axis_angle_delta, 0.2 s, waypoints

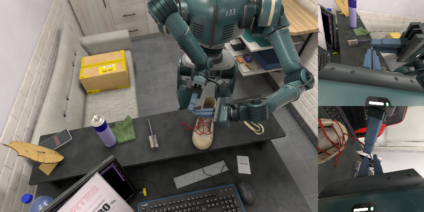R 477 -57 154, 94 -18 -30, 31 9 95, 14. L 491 -27 148, -11 -92 -38, -99 12 1, 1. Base. Camera 951 -30 785, -59 -19 -79, -20 98 -9

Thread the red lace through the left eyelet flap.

right position: 0.1 0.0 0.0
left position: 0.0 0.0 0.0; rotation: -0.88 0.46 -0.12 0.6; gripper: 0.0
base: 0.0 0.0 0.0
